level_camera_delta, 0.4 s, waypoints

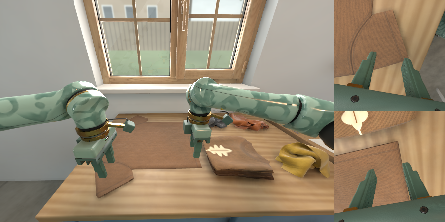R 102 303 307, 1 100 0, 2 0 -100, 42. L -183 300 233, 0 100 0, -1 0 -100, 41. Base. Head 0 26. Camera 1161, 0 44 90, 100 0 0

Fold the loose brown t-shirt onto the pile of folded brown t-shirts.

R502563508500500501501 L496564503501500499500 B500500500
